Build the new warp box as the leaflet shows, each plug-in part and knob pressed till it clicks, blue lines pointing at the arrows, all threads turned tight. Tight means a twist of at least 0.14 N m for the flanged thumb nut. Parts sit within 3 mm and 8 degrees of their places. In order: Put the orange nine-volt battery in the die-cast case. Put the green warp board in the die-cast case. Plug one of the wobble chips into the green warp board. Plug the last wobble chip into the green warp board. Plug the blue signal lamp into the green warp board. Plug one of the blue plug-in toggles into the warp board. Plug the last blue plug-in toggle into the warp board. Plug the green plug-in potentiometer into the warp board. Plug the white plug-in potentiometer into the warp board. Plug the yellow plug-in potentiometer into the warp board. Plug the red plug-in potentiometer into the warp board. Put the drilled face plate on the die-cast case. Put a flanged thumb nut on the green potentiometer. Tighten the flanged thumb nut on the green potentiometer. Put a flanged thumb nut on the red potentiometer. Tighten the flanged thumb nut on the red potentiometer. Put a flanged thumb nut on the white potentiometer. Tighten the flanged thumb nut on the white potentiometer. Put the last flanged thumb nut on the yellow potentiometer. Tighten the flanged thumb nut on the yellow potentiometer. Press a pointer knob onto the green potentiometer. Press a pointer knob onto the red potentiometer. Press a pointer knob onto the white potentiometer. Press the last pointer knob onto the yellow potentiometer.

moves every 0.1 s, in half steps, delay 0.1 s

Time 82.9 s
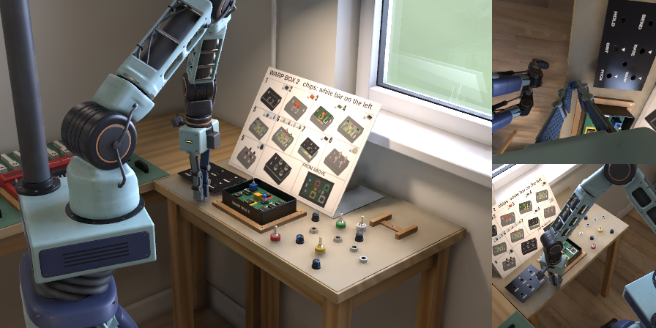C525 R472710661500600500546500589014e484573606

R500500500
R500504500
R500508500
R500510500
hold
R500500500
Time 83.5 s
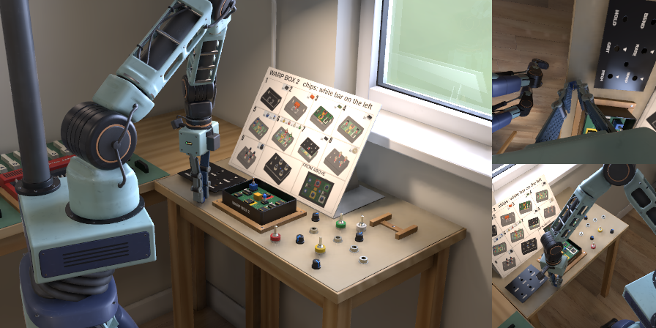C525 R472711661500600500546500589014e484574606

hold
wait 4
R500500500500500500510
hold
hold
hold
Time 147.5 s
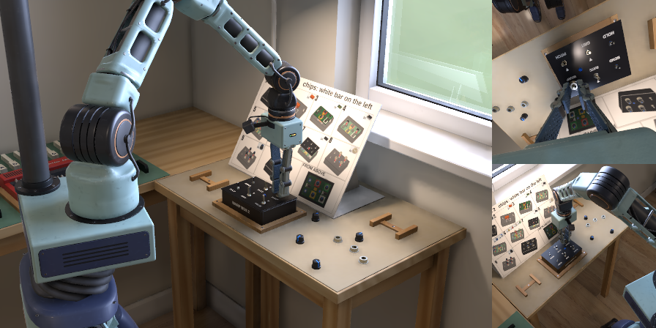C525 R521700646500600500448500585017e460572620

hold
R500502502500474500510e497506506
R502504502500446500509
R500504500500418500500
R500500500500394500500
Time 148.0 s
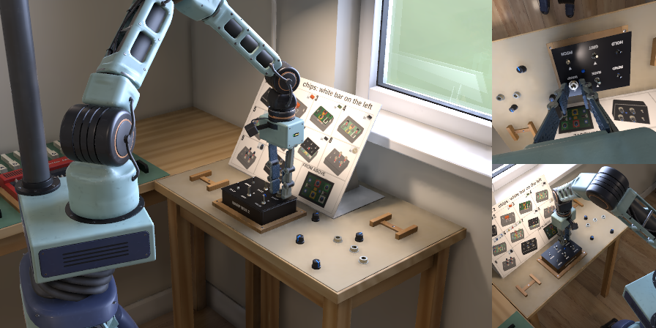C525 R521701646500600500426500567026e460572620

R500498500500384498500
R500498500500382498500
R500500500500384500500
R500500500500382500500
R500500500500382500500
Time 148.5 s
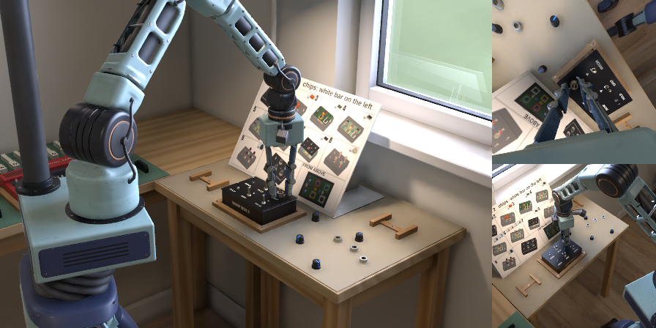C525 R521700646500600500403500476026e468569613

R500500500500384500500
R500498500500382498500
R500498500500384498500
R500500500500382500500
R500502500498382500500
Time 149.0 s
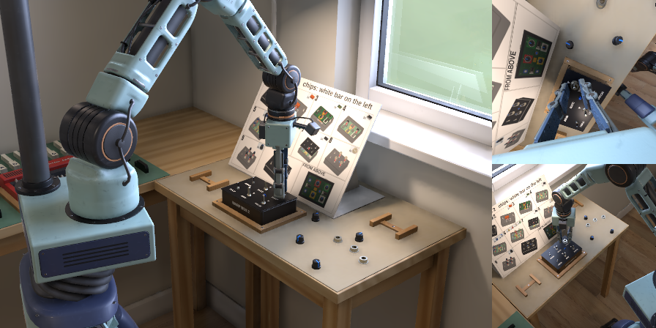C525 R521700646501600500480500402026e476567605

R500500500498382500500
R500500500500382500500
R500500498500384500500
R500500498500384500500
R500500500500382500500
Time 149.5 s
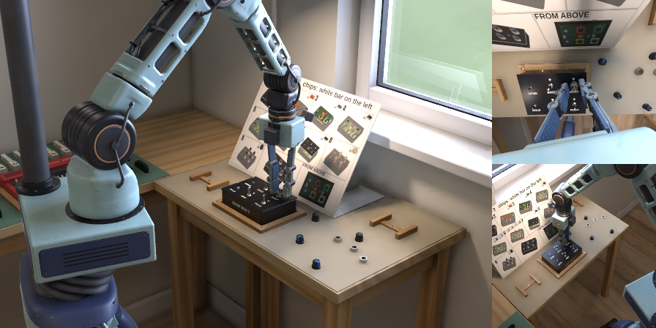C525 R522700646500600500580500440026e484567597

R500500500500382500500
R500500500500384500500
R500500500500382500500
R500500500500382498500
R500500500500380498500
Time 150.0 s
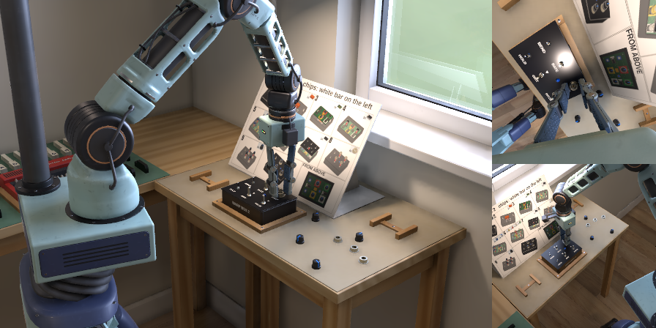C525 R522700646500600500589500545026e492570589

R498500500500382500500
R500500500500382500500
R500500500500382500500
R498500500500384500500
R500500500500382500500
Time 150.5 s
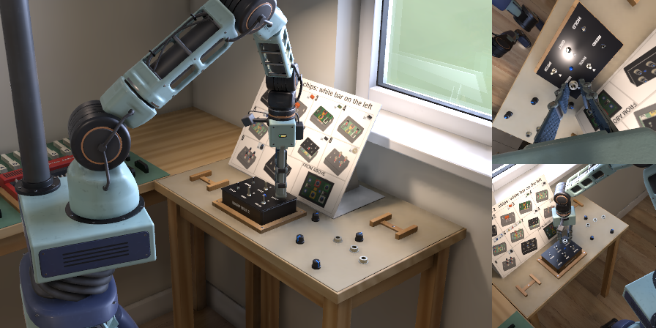C525 R521700646500600500486500599026e500574581

R500500498500390500500e532530468
R500502498500430500500
R500502500500484500486
R498500502500546500500
R500500500500596500500
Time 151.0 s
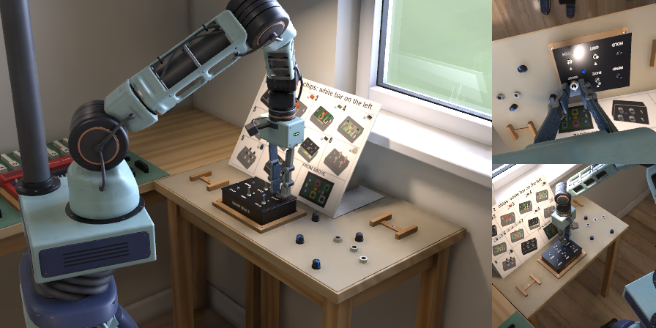C525 R522700646500600500435500576019e506580576

R500500500500616500500
R500500500500618500500
R500500502500618500500
R500500502500618500500
R500500502500620500500
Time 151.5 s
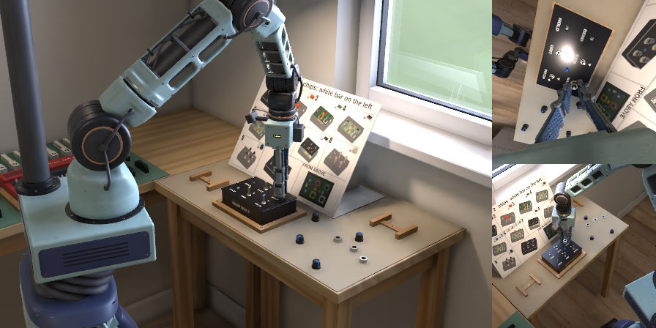C525 R522700646500600500537500593017e499574583

R500500502500616500500e475484523
R500500502500618500500
R500500502502618500500
R500500504502620500500
R500500504500618500500
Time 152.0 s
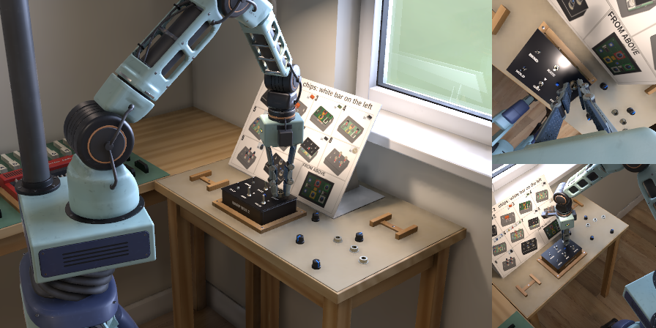C525 R521700646500600500600500507017e491569590

R500500504500618500500
R500500502500616500500
R502500502502618502500
R502500502502620502500
R502500502500618500500
